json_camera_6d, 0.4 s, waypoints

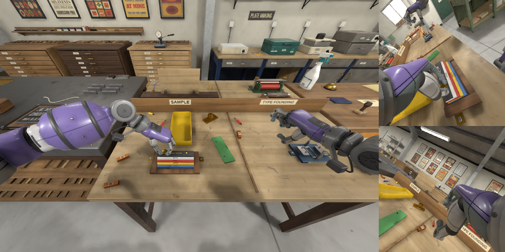R 306 8 457, -26 21 94, -33 -94 12, 28, tips 16 17 107, 16 76 108, 6 43 74, -10 40 66. L -104 103 516, 0 74 67, -100 3 -4, 10, tips 20 -35 124, 24 -60 124, 2 -60 125, -10 -43 56. Base. Head 0 42. Camera 1364, 0 -74 -67
{"right": {"position": [0.306, 0.008, 0.457], "rotation": [-0.909, 0.277, -0.310, -0.328, -0.937, 0.123], "gripper": 0.028, "thumb": [0.016, 0.017, 0.107], "index": [0.016, 0.076, 0.108], "middle": [0.006, 0.043, 0.074], "ring": [-0.010, 0.040, 0.066]}, "left": {"position": [-0.104, 0.103, 0.516], "rotation": [0.046, 0.670, -0.741, -0.999, 0.029, -0.036], "gripper": 0.010, "thumb": [0.020, -0.035, 0.124], "index": [0.024, -0.060, 0.124], "middle": [0.002, -0.060, 0.125], "ring": [-0.010, -0.043, 0.056]}, "base": [0.000, 0.000, 0.000], "head": [-0.002, 0.732]}

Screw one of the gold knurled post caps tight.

{"right": {"position": [0.306, 0.008, 0.457], "rotation": [-0.909, 0.277, -0.311, -0.327, -0.937, 0.123], "gripper": 0.028, "thumb": [0.016, 0.017, 0.107], "index": [0.016, 0.077, 0.108], "middle": [0.006, 0.043, 0.074], "ring": [-0.010, 0.040, 0.065]}, "left": {"position": [-0.103, 0.104, 0.516], "rotation": [-0.021, 0.668, -0.744, -1.000, -0.015, 0.014], "gripper": 0.000, "thumb": [0.013, -0.068, 0.107], "index": [0.021, -0.044, 0.118], "middle": [0.006, -0.043, 0.116], "ring": [-0.010, -0.043, 0.056]}, "base": [0.000, 0.000, 0.000], "head": [-0.002, 0.731]}
